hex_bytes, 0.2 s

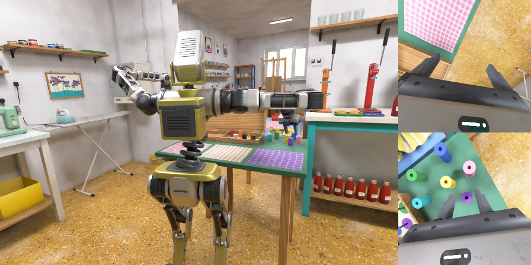R 547 316 1202, 31 91 28, 67 0 -74, 47. L -222 156 1369, 0 100 0, -97 0 25, 110. Base. Camera 399, -1 23 97, 100 5 0

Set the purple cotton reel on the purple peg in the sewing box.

7F481481E80080080092D800800800800800800000800800800
